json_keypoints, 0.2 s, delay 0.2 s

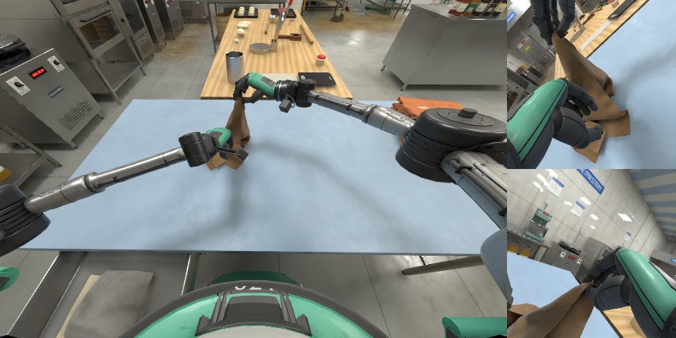R 657 51 1015, 21 70 -68, 36 59 72, 0, tips 16 44 122, 21 56 125, 4 55 124, -12 52 122, -28 54 110. L 523 90 898, 26 -4 -97, -95 17 -26, 25, tips 15 -27 124, 21 -67 125, 4 -67 125, -12 -67 122, -27 -70 110. Base. Head 0 48. Camera 114 0 1333, 61 0 -80, 0 -100 0
{"right": {"points": [632.2, -32.8, 1097.2, 653.6, 45.5, 1008.2, 660.7, 57.4, 1022.6], "thumb": [16.1, 44.1, 121.6], "index": [21.5, 56.0, 125.1], "middle": [4.0, 55.0, 123.9], "ring": [-12.2, 52.1, 121.9], "little": [-27.9, 54.0, 109.6]}, "left": {"points": [492.1, 94.7, 1014.0, 501.6, 93.4, 892.3, 544.1, 85.8, 903.9], "thumb": [15.2, -27.3, 124.1], "index": [21.3, -66.8, 125.3], "middle": [4.0, -67.2, 125.1], "ring": [-12.3, -67.2, 121.8], "little": [-27.3, -69.7, 109.6]}, "base": [0.0, 0.0, 0.000], "head": [0.000, 0.838]}

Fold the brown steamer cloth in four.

{"right": {"points": [632.2, -32.8, 1097.2, 653.6, 45.6, 1008.3, 660.7, 57.4, 1022.8], "thumb": [17.2, 53.0, 117.9], "index": [20.4, 48.1, 122.0], "middle": [4.1, 53.5, 123.2], "little": [-27.8, 54.0, 109.6]}, "left": {"points": [490.8, 77.1, 994.7, 506.9, 77.0, 874.0, 546.0, 78.2, 886.2], "thumb": [15.2, -29.0, 124.1], "index": [21.2, -65.5, 125.3], "middle": [4.0, -66.2, 125.1], "ring": [-12.3, -67.5, 121.8], "little": [-27.3, -69.5, 109.5]}, "base": [0.1, 0.0, 0.000]}
